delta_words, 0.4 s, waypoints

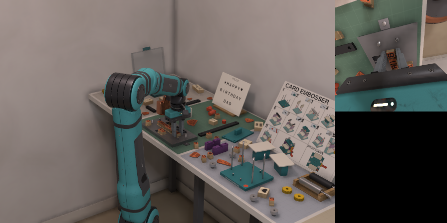R 50 1075 2135, 0 100 0, -82 0 -57, 27. Camera 1904, 0 41 91, 100 0 0

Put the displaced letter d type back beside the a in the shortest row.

R left 35 up 59 away 27 tipaway 0 close 3
